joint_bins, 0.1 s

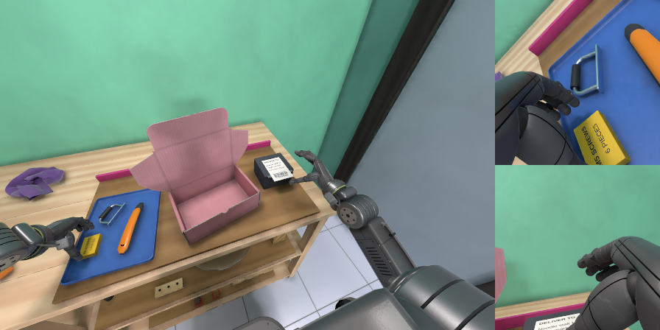R joints -24 29 24 134 46 -23 42, 456 -306 154, 74 55 -38, 66 -50 55, 81, tips 13 -10 103, 18 89 104, 3 90 105, -11 90 102, -24 88 86. L joints 109 79 -125 122 52 -51 59, 475 326 57, -1 0 -100, -100 -1 1, 74, tips 13 4 104, 18 -83 105, 3 -82 105, -10 -83 102, -24 -83 88. Torso joints 646. Base. Camera 130 -28 524, 70 -25 -67, -33 -94 0

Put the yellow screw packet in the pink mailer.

128 128 128 128 128 128 128 255 128 128 128 128 128 128 128 128 128 128 128 128 128 128 128 125 127 128 127 125 130 130 215 128 124 128 128 132 128 128 132 128 128 132 128 129 141 131 128 128 128 128
